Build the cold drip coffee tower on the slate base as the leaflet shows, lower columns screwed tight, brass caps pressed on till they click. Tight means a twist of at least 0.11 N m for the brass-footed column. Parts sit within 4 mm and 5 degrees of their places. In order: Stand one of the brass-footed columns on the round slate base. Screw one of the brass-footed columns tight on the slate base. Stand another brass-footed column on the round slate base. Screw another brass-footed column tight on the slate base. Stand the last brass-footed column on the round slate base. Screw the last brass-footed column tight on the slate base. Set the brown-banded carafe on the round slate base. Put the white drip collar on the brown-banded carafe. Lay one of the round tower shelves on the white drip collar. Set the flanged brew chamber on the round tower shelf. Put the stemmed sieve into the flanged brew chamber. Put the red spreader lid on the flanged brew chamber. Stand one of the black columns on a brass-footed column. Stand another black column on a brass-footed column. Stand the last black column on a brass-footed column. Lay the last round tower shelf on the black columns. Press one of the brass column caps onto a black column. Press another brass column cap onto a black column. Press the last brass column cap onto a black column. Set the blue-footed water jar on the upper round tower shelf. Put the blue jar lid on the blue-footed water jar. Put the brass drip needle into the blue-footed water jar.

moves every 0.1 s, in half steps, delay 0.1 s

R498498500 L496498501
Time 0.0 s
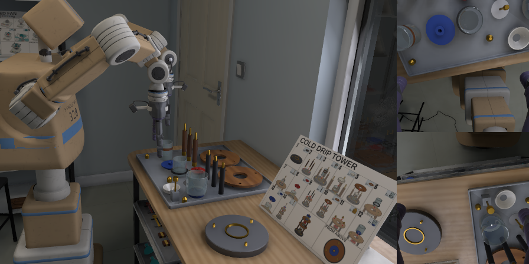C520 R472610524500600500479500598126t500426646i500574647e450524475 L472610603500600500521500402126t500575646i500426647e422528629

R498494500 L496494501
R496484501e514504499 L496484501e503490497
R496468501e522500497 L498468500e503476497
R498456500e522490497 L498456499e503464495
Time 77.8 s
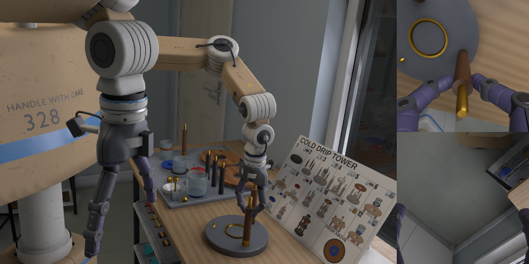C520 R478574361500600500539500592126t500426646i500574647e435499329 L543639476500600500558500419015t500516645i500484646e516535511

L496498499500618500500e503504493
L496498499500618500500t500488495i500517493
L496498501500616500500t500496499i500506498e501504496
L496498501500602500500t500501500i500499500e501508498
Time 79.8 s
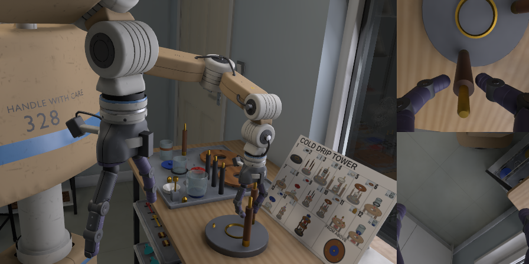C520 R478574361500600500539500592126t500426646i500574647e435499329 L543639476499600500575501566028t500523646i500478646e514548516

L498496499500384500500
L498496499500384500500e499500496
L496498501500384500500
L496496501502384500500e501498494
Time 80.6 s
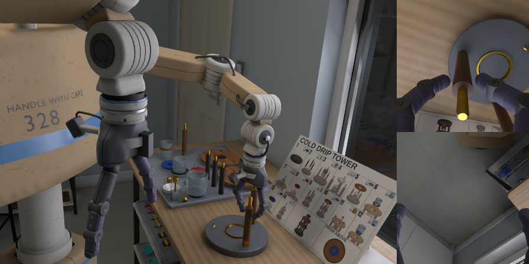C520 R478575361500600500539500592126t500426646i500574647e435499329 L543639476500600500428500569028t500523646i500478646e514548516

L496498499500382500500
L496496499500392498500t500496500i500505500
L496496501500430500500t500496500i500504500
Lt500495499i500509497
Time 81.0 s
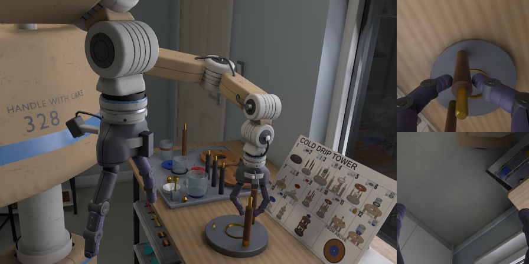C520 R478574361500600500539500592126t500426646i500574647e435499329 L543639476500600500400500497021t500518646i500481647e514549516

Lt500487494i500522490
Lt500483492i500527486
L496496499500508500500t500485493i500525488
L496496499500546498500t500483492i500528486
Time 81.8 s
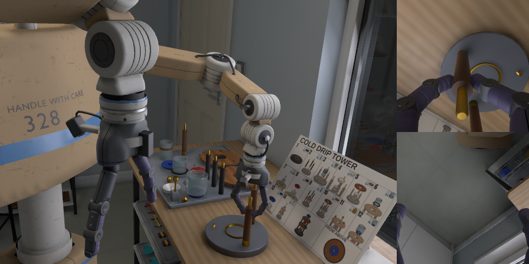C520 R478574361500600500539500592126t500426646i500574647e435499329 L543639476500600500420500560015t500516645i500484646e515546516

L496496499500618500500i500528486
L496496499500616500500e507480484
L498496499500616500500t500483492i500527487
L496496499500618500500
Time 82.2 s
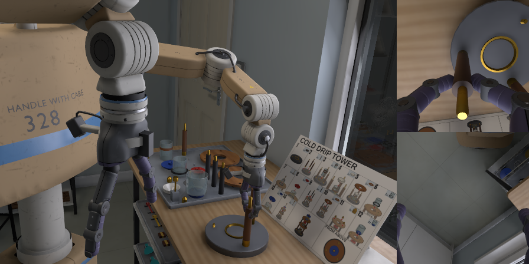C520 R478574361500600500539500592126t500426646i500574647e435499329 L543639476500600500480500598015t500516645i500484646e515543515

L496496499500618500500
L496496499500618500500
L495496497500616500500t500483493i500526488e504478481
L495496497500618500500
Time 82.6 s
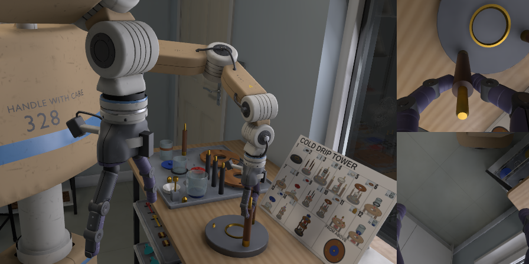C520 R478574361500600500539500592126t500426646i500574647e435499329 L543639476499600500568500574015t500516645i500484646e516538513

L496496499500618500500
L496496499500618500500t500483493i500524489e501492487
L496496499500620500500e503502493
L496496499498618500500t500484493i500523489
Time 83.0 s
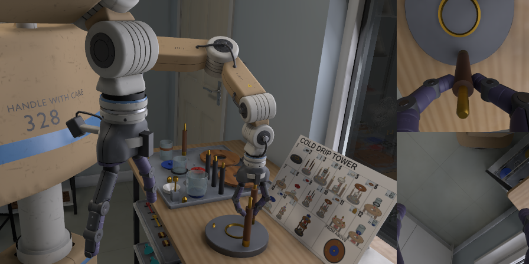C520 R478574361500600500539500592126t500426646i500574647e435499329 L543639476500600500599500510015t500516645i500485646e516536511

L496496499498618500500t500485494i500522490e503504497
L495496497500616500500
L495496497500618500500e502506491
L495496497500620500500e503508493
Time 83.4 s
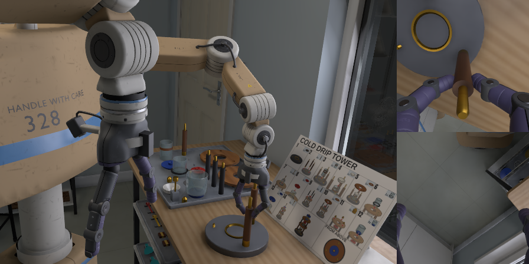C520 R478574361500600500539500592126t500426646i500574647e435499329 L543639476499600500567501426015t500516645i500484646e516536511

L496496499500618500500i500521491
L494496499500618500500t500486494e501502494
L494496499500618500500t500490496i500516494
L496496499500616500500t500497499i500506498e503506495
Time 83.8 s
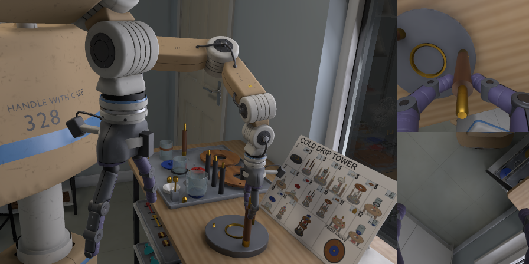C520 R478574361500600500539500592126t500426646i500574647e435499329 L543639476500600500501500400016t500516645i500484646e516536511

L496496499500604500500t500501500i500499500
L496496499500526500500t500503500i500497500
L496496499500440500500t500505500i500496500
L496498501500392500500i500498499
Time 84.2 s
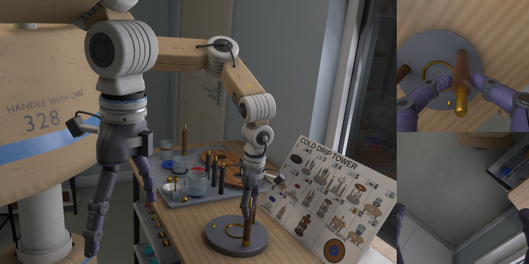C520 R478574361500600500539500592126t500426646i500574647e435499329 L543639476500600500468500405023t500519645i500480647e516537511

L498498500500382500500t500502500
L498498500500382500500i500499500
L498496500500380500500t500501500i500498500
L496496501502382500500e498510499
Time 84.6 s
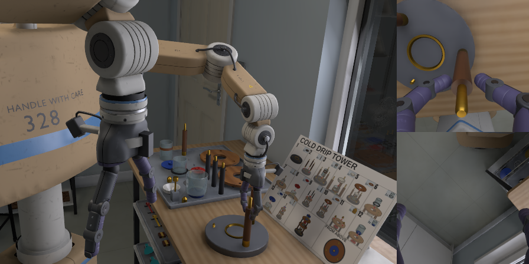C520 R478574361500600500539500592126t500426646i500574647e435499329 L543639476499600500549500413026t500522645i500479646e516541514

L496498499502384500500
L498498499502384500500
L496498499500384500500
L496496501500384500500
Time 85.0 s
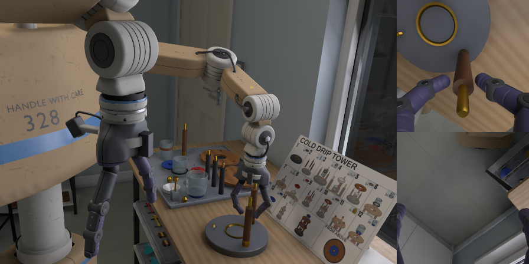C520 R478574361500600500539500592126t500426646i500574647e435499329 L543639476499600500595501468028t500522645i500478646e515543514

L496496501500384500500
L498496500502384500500
L496498499502382500500
L496498499502380500500e499510494
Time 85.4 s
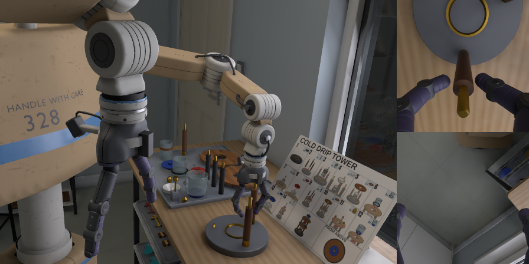C520 R478574361500600500539500592126t500426646i500574647e435499329 L543639476499600500588501548028t500522645i500478646e515547515

L496498501500382500500e501498496
L498496499500384500500
L498496499500382500500e499504496
L496496499500382500500e503498493
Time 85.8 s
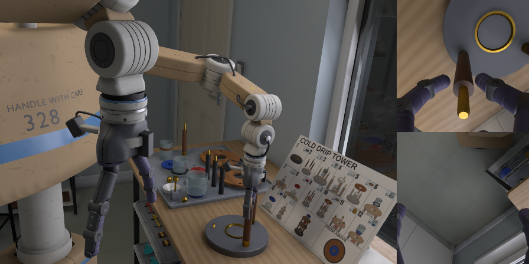C520 R478574361500600500539500592126t500426646i500574647e435499329 L543639476499600500523500597028t500522645i500478646e514548516

L496496501500382500500
L498496500502382500500e502496491
L496498501502384500500
L498496499500382498500e503500493
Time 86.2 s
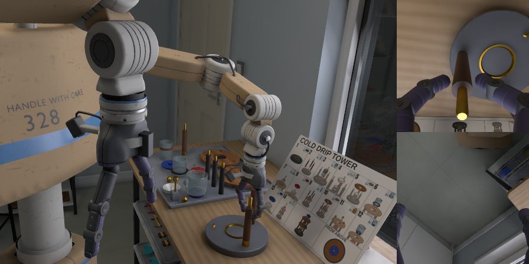C520 R478575361500600500539500592126t500426646i500574647e435499329 L543639476500600500444500583028t500522645i500478646e514548516

L496498501500382500500
L498496499500382500500
L496496499500388500500t500496500i500504500
L496496499500410500500e499508496
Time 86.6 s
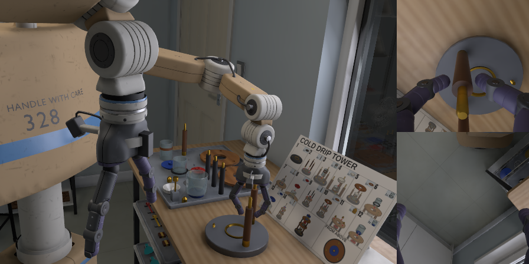C520 R478574361500600500539500592126t500426646i500574647e435499329 L543639476500600500401500513028t500522645i500478646e514549516

L496496501500438500500i500504500
L498496500502452500500t500496500i500504500
L496498499502454500500t500501500i500501500
L498498499500456498500t500493498i500512496e495530495
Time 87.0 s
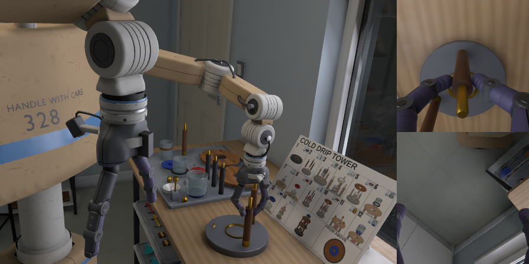C520 R478574361500600500539500592126t500426646i500574647e435499329 L543639476499600500405500468020t500518646i500481647e514551516

L498496500500472498500t500484493i500526488
L495498503t500476488i500536479e497522495
Lt500478489i500533482
L494496501500500500500t500478489
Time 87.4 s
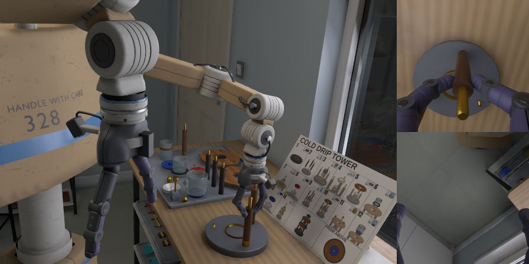C520 R478575361500600500539500592126t500426646i500574647e435499329 L543639476500600500412500452015t500516645i500484645e513555516

Lt500479490i500532483
L494496501500506500500
L496496499500542500500e506478492
L496496499500586500500i500531484e512454491
L494496501500614500500
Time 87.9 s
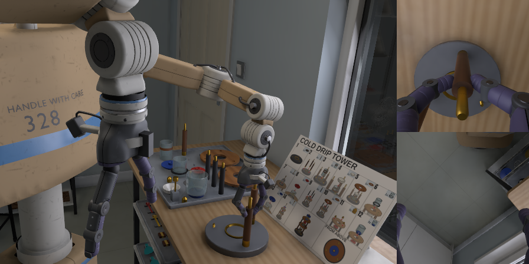C520 R478574361500600500539500592126t500426646i500574647e435499329 L543639476500600500408500461015t500515645i500484646e513554516

L496496501500620500500e506472492
L496496501500618500500
L496496501500618500500t500480491
L496496501500618500500
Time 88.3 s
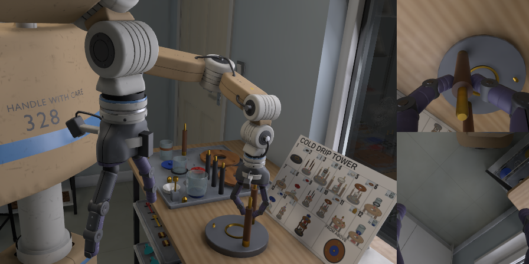C520 R478574361500600500539500592126t500426646i500574647e435499329 L543639476500600500408500540015t500515645i500484646e514548516

L498496500500618500500t500481491i500530485e507478486
L498496500500618500500
L498496499500620500500i500529485
L498496499500620500500
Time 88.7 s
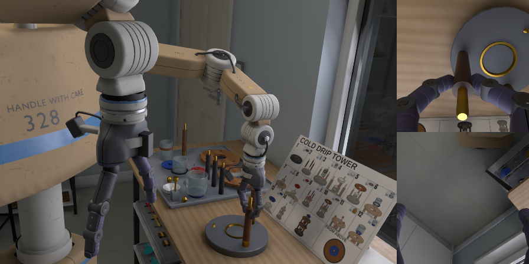C520 R478575361500600500539500592126t500426646i500574647e435499329 L543639476500600500468500595015t500516645i500484646e515544515

L498496499500618500500i500529486
L498496499500616500500
L497496497500618500500
L497496497500616500500
